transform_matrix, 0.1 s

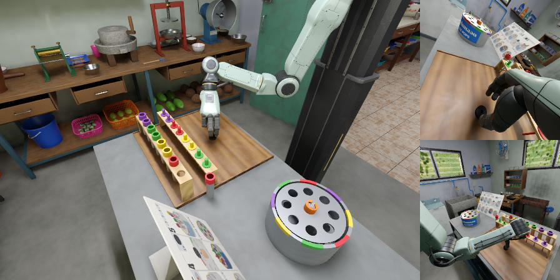R 508 -78 73, 0 2 -100, 45 89 1, 50, tips 19 22 149, 31 91 150, 8 90 150, -13 48 79. Camera 840 594 648, -32 -69 -65, -90 43 0
matrix: -0.892 0.452 -0.002 0.508 0.452 0.892 0.016 -0.078 0.009 0.013 -1.000 0.073; gripper: 0.050; thumb: 0.019 0.022 0.149; index: 0.031 0.091 0.150; middle: 0.008 0.090 0.150; ring: -0.013 0.048 0.079

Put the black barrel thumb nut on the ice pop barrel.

matrix: -0.892 0.453 -0.001 0.509 0.453 0.892 0.005 -0.083 0.003 0.004 -1.000 0.054; thumb: 0.020 0.021 0.149; ring: -0.013 0.048 0.080
